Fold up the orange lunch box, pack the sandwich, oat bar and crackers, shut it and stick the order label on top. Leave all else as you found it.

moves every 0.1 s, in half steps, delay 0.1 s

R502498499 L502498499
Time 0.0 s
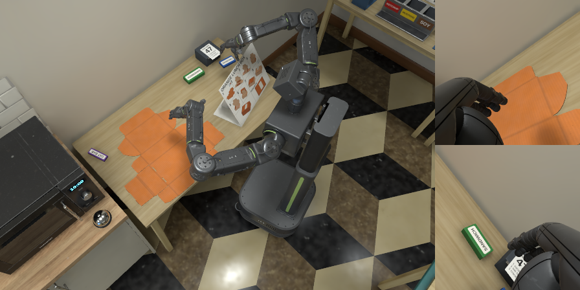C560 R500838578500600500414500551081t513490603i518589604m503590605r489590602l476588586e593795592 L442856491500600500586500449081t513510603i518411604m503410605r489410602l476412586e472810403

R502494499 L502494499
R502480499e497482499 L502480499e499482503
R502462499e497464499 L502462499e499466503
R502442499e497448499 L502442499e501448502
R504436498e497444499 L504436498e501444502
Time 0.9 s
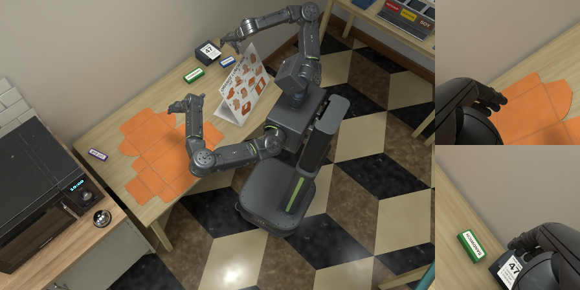C560 R500826578500600500414500551081t513490603i518589604m503590605r489590602l476588586e593785591 L442844491500600500586500449081t513510603i518411604m503410605r489410602l476412586e472799403

R501464497e496454502 L502464499e498456501
hold
R502494499
L501498497
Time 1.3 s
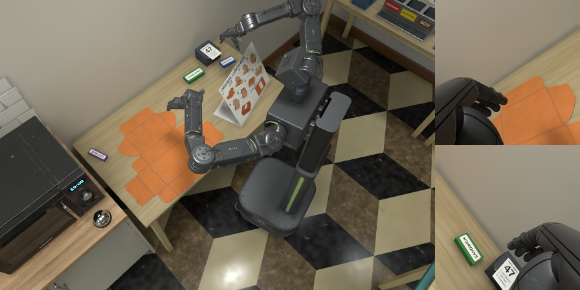C560 R500820578500600500414500551081t513490603i518589604m503590605r489590602l476588586e592777592 L442837491500600500586500449081t513510603i518411604m503410605r489410602l476412586e472792403

hold
hold
hold
B500501500
B500505499
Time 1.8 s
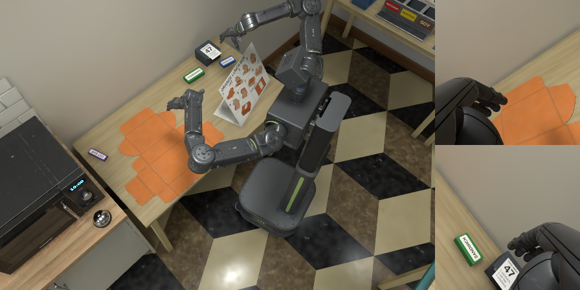C560 R500820578500600500414500551081t513490603i518589604m503590605r489590602l476588586e593777592 L441837491500600500586500449081t513510603i518411604m503410605r489410602l476412586e472792403

L502498499 B499513496
B498522493
B497531491
B497539490
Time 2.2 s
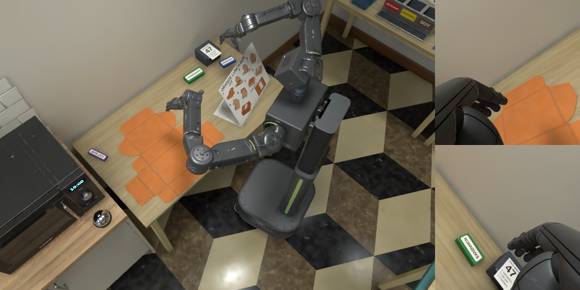C560 R500820576500600499415500552081t513490603i518589604m503590605r489590602l476588586e592777587 L440837489500600499585500448081t513510603i518411604m503410605r489410602l476412586e470792400

B497546487
B497552485
B496558483
B495563482
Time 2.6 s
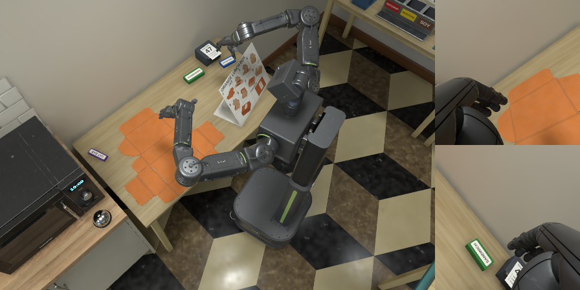C560 R495820561500600500417500555081t513490603i518589604m503590605r489590602l476588586e588777571 L432837477500600500584500445081t513510603i518411604m503410605r489410602l476412586e459792388

B495567481
B496570481
B496572480
B495572480
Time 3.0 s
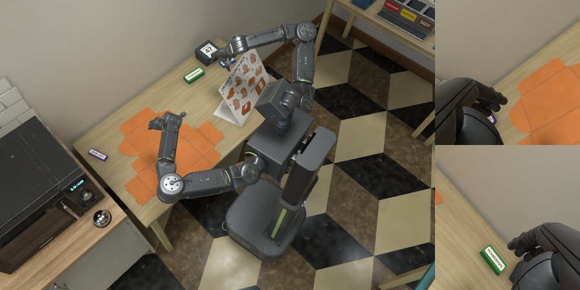C560 R488820542500600500420500559081t513490603i518589604m503590605r489590602l476588586e581777546 L421837461500600500581500441081t513510603i518411604m503410605r489410602l476412586e442792370

B495572480
B495570480
B496568480
B496564482
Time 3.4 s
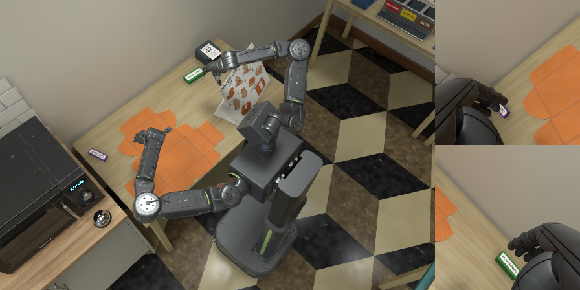C560 R478820521500600500423500564081t513490603i518589604m503590605r489590602l476588586e571777520 L406837444500600500577500436081t513510603i518411604m503410605r489410602l476412586e423792353

B496560483
B496554485
B496548486
B497541489
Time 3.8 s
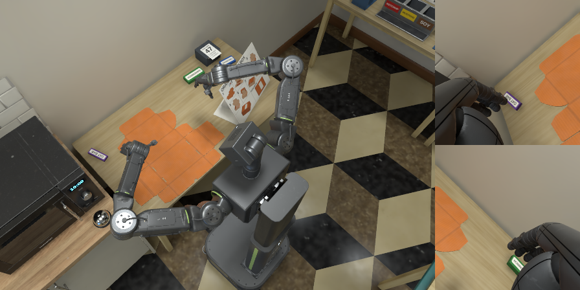C560 R469820504500600500426500568081t513490603i518589604m503590605r489590602l476588586e562777499 L393837430500600500574500432081t513510603i518411604m503410605r489410602l476412586e406792338

B498533490
B498525493
B499517495
hold
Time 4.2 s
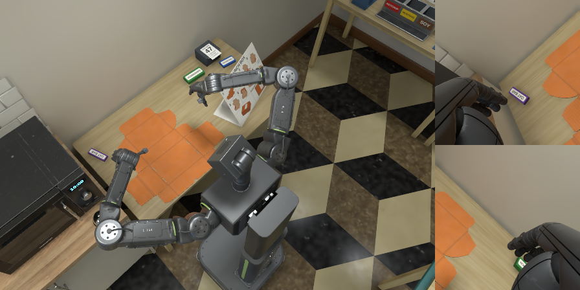C560 R463820494500600500428500570081t513490603i518589604m503590605r489590602l476588586e557777486 L386837423500600500572500430081t513510603i518411604m503410605r489410602l476412586e396792331

hold
hold
hold
hold
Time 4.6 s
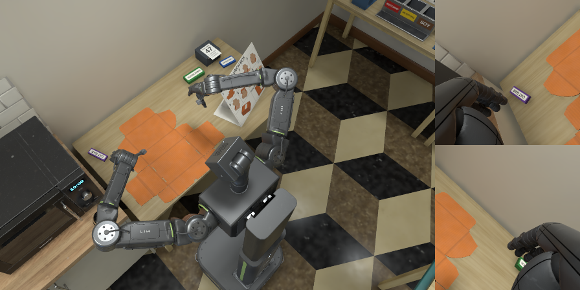C560 R463820493500600500429500570081t513490603i518589604m503590605r489590602l476588586e556777485 L385837422500600500571500430081t513510603i518411604m503410605r489410602l476412586e395792330

hold
hold
hold
hold
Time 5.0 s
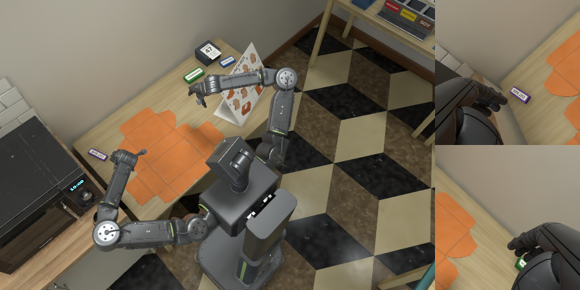C560 R463820493500600500429500570081t513490603i518589604m503590605r489590602l476588586e556777485 L385837422500600500571500430081t513510603i518411604m503410605r489410602l476412586e395792330

hold
E488505
E467513
E448520
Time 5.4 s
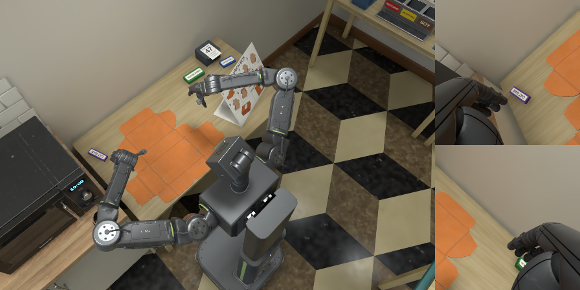C560 R463820493500600500429500570081t513490603i518589604m503590605r489590602l476588586e556777485 L385837422500600500571500430081t513510603i518411604m503410605r489410602l476412586e395792330

E447520
hold
hold
hold
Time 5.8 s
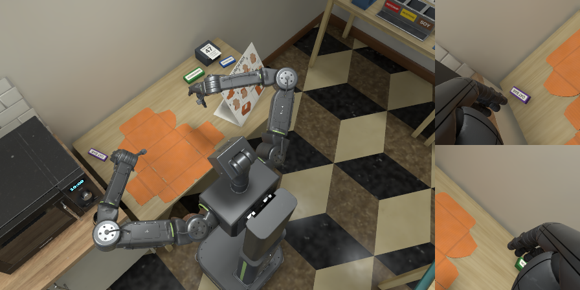C560 R463820493500600500429500570081t513490603i518589604m503590605r489590602l476588586e556777485 L385837422500600500571500430081t513510603i518411604m503410605r489410602l476412586e395792330

hold
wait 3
Lt502499500i500499500
Lt523485502i501495498m500495499r500499500
Lt545460494i502481490m500484497r499491497l499498498
